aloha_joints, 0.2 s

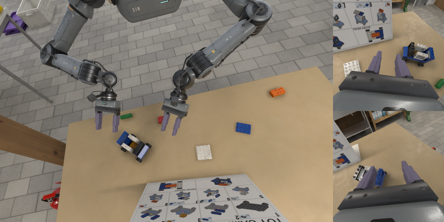R joints 39 56 -51 120 -47 -77 -57, 560 -307 153, 78 -32 -54, -38 -93 0, 71. L joints 72 27 -87 94 -27 -34 -88, 634 -41 155, 67 -48 -57, -58 -81 0, 39. Torso joints 337. Camera 899 2 785, -49 -5 -87, 17 97 -15
[1.249, 0.467, -1.513, 1.636, -0.466, -0.597, -1.528, 0.41, 0.680, 0.970, -0.883, 2.087, -0.826, -1.352, -0.988, 0.76, 0.337]

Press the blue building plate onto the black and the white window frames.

[1.225, 0.501, -1.500, 1.691, -0.481, -0.753, -1.438, 0.51, 0.755, 1.212, -1.043, 2.181, -0.576, -1.109, -1.144, 0.84, 0.335]
